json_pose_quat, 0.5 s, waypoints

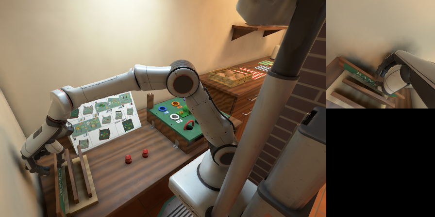R 450 574 148, -2 -9 -100, 14 99 -9, 24, tips 21 44 176, 34 89 178, 9 89 178, -14 57 93, -31 55 85. Base. Camera -142 527 705, 64 -56 -52, -63 -77 5
{"arm": {"position": [0.450, 0.574, 0.148], "rotation": [0.004, -0.071, -0.996, 0.047], "gripper": 0.024, "thumb": [0.021, 0.044, 0.176], "index": [0.034, 0.089, 0.178], "middle": [0.009, 0.089, 0.178], "ring": [-0.014, 0.057, 0.093], "little": [-0.031, 0.055, 0.085]}, "base": [0.000, 0.000, 0.000]}

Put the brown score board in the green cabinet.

{"arm": {"position": [0.448, 0.573, 0.148], "rotation": [0.002, -0.073, -0.997, 0.007], "index": [0.034, 0.088, 0.178], "ring": [-0.015, 0.057, 0.094], "little": [-0.030, 0.056, 0.084]}}
